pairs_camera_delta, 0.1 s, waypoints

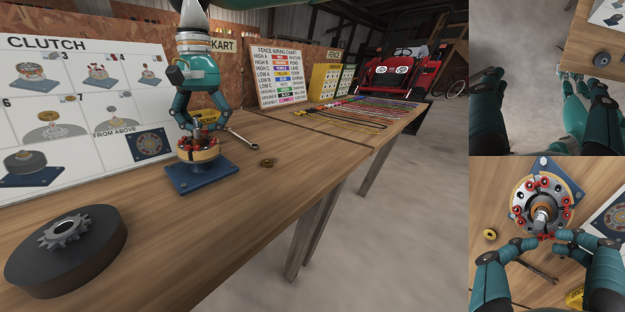R -71 -57 357, 0 87 50, -97 -11 20, 20, tips 0 -21 130, 12 19 131, -12 14 130. L -489 -131 -203, 0 87 50, 70 -36 62, 126, tips 0 75 145, 12 -74 147, -12 -74 147. Base. Head -46 30. Camera 211, 0 -87 -50

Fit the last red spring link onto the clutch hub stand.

R: position x=+0 y=+5 z=+3 rotation rx=+0.0 ry=+0.3 rz=+0.1 grip=-14 thumb thumb_x=+0 thumb_y=+2 thumb_z=+0 index index_x=+0 index_y=-4 index_z=-1 middle middle_x=+0 middle_y=+0 middle_z=+0 | L: position x=+0 y=+0 z=+0 rotation rx=-0.1 ry=-0.1 rz=+0.0 | base forward=+0 left=+0 turn_left=+0.0 | head pan=+0.5 tilt=-0.2
